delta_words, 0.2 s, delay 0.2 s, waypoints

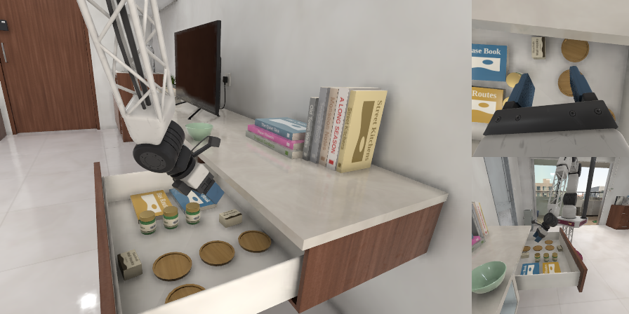R -58 319 632, 54 76 36, 66 -12 -74, 63. Camera 465, 2 33 94, 100 -5 0

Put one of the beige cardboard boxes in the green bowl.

R right 10 down 60 away 50 tipaway 7 cw 8 tipleft 1
